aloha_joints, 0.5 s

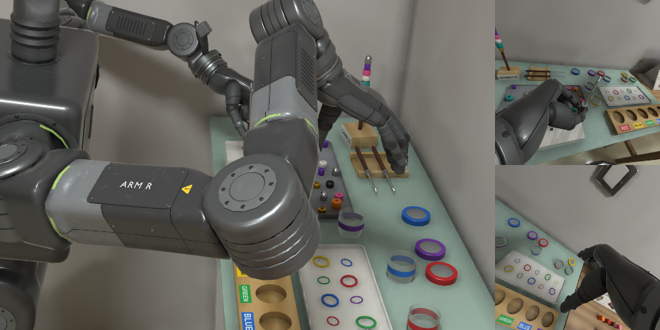R joints 111 35 -73 114 -106 101 -106, 470 -98 1055, 0 0 -100, 100 0 0, 96, tips 15 -12 123, 21 106 124, 4 106 125, -13 107 122, -28 104 102. L joints 111 108 -114 129 110 -31 27, 368 293 896, 5 -76 -65, -100 -8 2, 0, tips 16 -36 125, 17 -54 126, 6 -44 66, -10 -42 59, -22 -40 54. Torso joints 204. Base. Camera 235 -1071 1584, 8 87 -48, 100 -7 4
[1.938, 1.883, -1.995, 2.260, 1.923, -0.540, 0.470, 0.00, 0.016, -0.036, 0.125, 0.017, -0.054, 0.126, 0.006, -0.044, 0.066, -0.010, -0.042, 0.059, -0.022, -0.040, 0.054, 1.945, 0.615, -1.267, 1.989, -1.847, 1.757, -1.843, 1.00, 0.015, -0.012, 0.123, 0.021, 0.106, 0.124, 0.004, 0.106, 0.125, -0.013, 0.107, 0.122, -0.028, 0.104, 0.102, 0.204, 0.000, 0.000, 0.000]

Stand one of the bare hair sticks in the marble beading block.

[1.917, 1.862, -2.038, 2.243, 1.923, -0.496, 0.441, 0.00, 0.017, -0.042, 0.123, 0.018, -0.048, 0.123, 0.006, -0.044, 0.066, -0.010, -0.041, 0.059, -0.021, -0.040, 0.054, 1.945, 0.615, -1.267, 1.989, -1.847, 1.757, -1.843, 1.00, 0.015, -0.012, 0.123, 0.021, 0.106, 0.124, 0.004, 0.106, 0.125, -0.013, 0.107, 0.122, -0.028, 0.104, 0.102, 0.204, 0.000, 0.000, 0.000]
